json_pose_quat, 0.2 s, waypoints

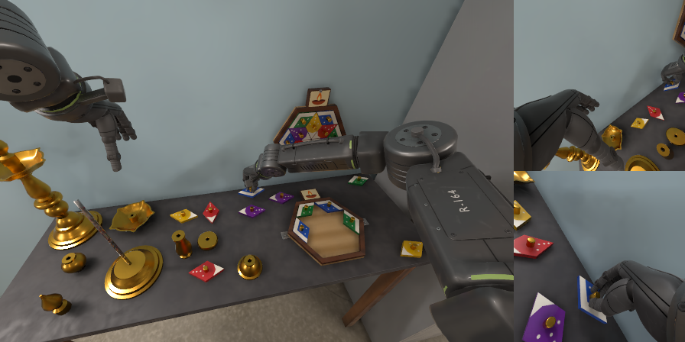R 633 -122 53, 0 0 -100, 94 35 0, 6, tips 13 30 105, 20 50 106, 5 48 105, -8 34 51, -18 34 46. L 503 140 342, 0 -1 -100, -100 1 0, 81, tips 13 10 103, 18 -89 104, 3 -90 105, -11 -90 102, -24 -88 86. Base. Camera 143 -24 554, 74 -18 -65, -23 -97 0
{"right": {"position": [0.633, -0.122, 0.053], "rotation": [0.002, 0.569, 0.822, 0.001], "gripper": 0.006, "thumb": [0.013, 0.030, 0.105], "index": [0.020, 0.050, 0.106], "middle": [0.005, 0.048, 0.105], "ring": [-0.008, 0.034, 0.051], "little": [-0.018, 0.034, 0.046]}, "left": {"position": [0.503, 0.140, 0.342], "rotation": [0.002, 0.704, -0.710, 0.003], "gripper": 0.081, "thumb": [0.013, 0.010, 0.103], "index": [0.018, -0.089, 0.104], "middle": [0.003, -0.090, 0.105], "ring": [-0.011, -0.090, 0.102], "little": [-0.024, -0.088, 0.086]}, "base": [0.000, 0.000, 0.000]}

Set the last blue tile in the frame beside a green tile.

{"right": {"position": [0.588, -0.164, 0.076], "rotation": [0.001, 0.526, 0.850, 0.001], "gripper": 0.000, "thumb": [0.014, 0.035, 0.103], "index": [0.020, 0.047, 0.105], "middle": [0.005, 0.046, 0.105], "ring": [-0.008, 0.035, 0.051], "little": [-0.018, 0.033, 0.047]}, "left": {"position": [0.503, 0.139, 0.342]}}
